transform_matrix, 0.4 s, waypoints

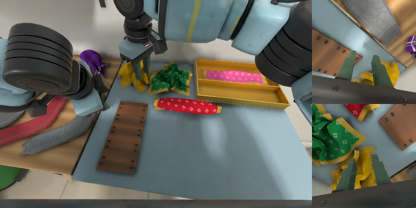R 580 45 78, 0 1 -100, -80 60 0, 31. L 473 157 67, 38 0 -93, 85 40 35, 31. Base. Head 0 54. Camera 242 0 372, 58 0 -81, 0 -100 0
right matrix: -0.605 -0.796 0.000 0.580 -0.796 0.605 0.009 0.045 -0.007 0.005 -1.000 0.078; gripper: 0.031
left matrix: -0.369 0.849 0.378 0.473 0.917 0.400 -0.004 0.157 -0.155 0.345 -0.926 0.067; gripper: 0.031
base: 0.000 0.000 0.000
head: 0.002 0.948

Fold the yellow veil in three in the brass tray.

right matrix: -0.756 -0.654 0.001 0.574 -0.654 0.756 0.008 0.055 -0.006 0.005 -1.000 0.038
left matrix: -0.368 0.849 0.378 0.473 0.917 0.400 -0.004 0.157 -0.155 0.345 -0.926 0.067
